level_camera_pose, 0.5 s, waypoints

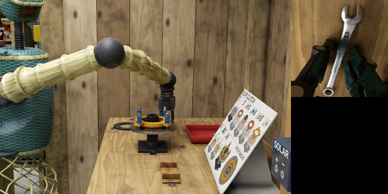R 110 494 1812, 0 100 0, 99 0 -16, 32. Base. Camera 512, 0 19 98, 100 -1 0
R527623703500600500599500484032 B500500500

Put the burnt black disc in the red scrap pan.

R523614703500600500596500471054
